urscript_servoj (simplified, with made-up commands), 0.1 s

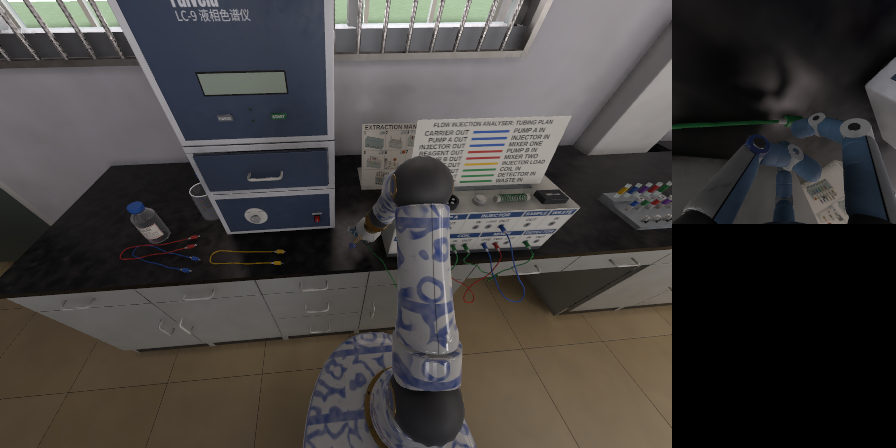R joints 4 42 0 108 57 8 -71, 616 -12 22, 44 9 -90, 88 19 45, 26, tips 0 28 102, 15 9 133, -16 9 132. Torso joints 544. Base. Head -5 47. Camera 20 144 748, 68 -6 -73, -9 -100 0
servoj([0.0747, 0.7385, -0.0016, 1.8767, 0.9968, 0.1466, -1.2471])
rq_move(207)
set_thumb([0.000, 0.028, 0.102])
set_index([0.015, 0.009, 0.133])
set_middle([-0.016, 0.009, 0.132])
set_torso([0.544])
set_base([0.000, 0.000, 0.0000])
set_head([-0.0864, 0.8211])

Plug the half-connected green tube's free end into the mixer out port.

servoj([0.1524, 0.7798, 0.0936, 1.8770, 1.0082, 0.0832, -1.3032])
rq_move(208)
set_thumb([0.000, 0.028, 0.103])
set_middle([-0.016, 0.009, 0.133])
set_base([0.000, 0.000, 0.0004])
